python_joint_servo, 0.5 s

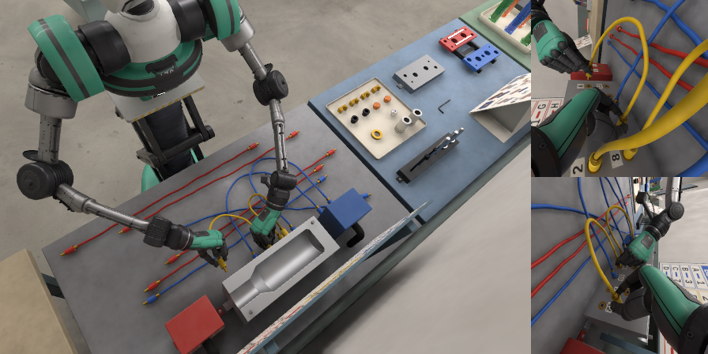R joints 32 41 -40 95 67 -44 -79, 562 -134 111, 66 -1 -75, 0 100 -1, 5, tips 16 32 125, 15 60 126, 7 45 63, -10 43 56, -22 42 51. L joints 41 20 -48 71 67 -41 -87, 596 23 53, 62 -6 -78, 8 100 -2, 3, tips 16 -34 124, 16 -60 125, 7 -45 63, -10 -43 56, -22 -42 51. Torso joints 335. Base. Camera 752 -238 1068, -31 35 -89, 60 79 10
right.servo_j([0.563, 0.715, -0.705, 1.660, 1.169, -0.761, -1.371])
right.gripper.move(0.005)
right.move_thumb(0.016, 0.032, 0.125)
right.move_index(0.015, 0.060, 0.126)
right.move_middle(0.007, 0.045, 0.063)
right.move_ring(-0.010, 0.043, 0.056)
right.move_little(-0.022, 0.042, 0.051)
left.servo_j([0.713, 0.357, -0.844, 1.243, 1.170, -0.714, -1.522])
left.gripper.move(0.003)
left.move_thumb(0.016, -0.034, 0.124)
left.move_index(0.016, -0.060, 0.125)
left.move_middle(0.007, -0.045, 0.063)
left.move_ring(-0.010, -0.043, 0.056)
left.move_little(-0.022, -0.042, 0.051)
torso.move(0.335)
base.move(0.000, 0.000, 0.000)

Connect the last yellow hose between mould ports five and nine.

right.servo_j([0.568, 0.709, -0.708, 1.650, 1.170, -0.762, -1.375])
right.gripper.move(0.000)
right.move_thumb(0.016, 0.042, 0.122)
right.move_index(0.017, 0.051, 0.123)
right.move_little(-0.021, 0.042, 0.052)
left.servo_j([0.760, 0.317, -0.828, 1.133, 1.229, -0.722, -1.608])
left.gripper.move(0.000)
left.move_thumb(0.018, -0.068, 0.108)
left.move_index(0.023, -0.027, 0.107)
left.move_little(-0.021, -0.042, 0.051)
